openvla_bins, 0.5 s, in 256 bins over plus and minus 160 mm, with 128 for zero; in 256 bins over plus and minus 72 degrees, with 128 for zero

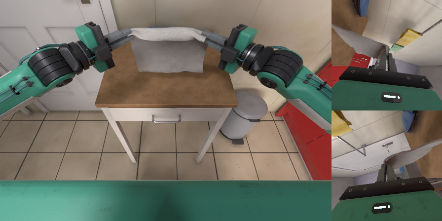R 116 -213 468, -73 -55 40, -8 65 76, 5. L -110 -215 460, 74 -55 38, -10 -65 -75, 6. Base. Head 0 56. Camera 1288, 0 -56 -83

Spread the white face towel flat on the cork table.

128 131 125 137 132 125 11 128 131 125 137 123 130 18 128 128 128 128 128
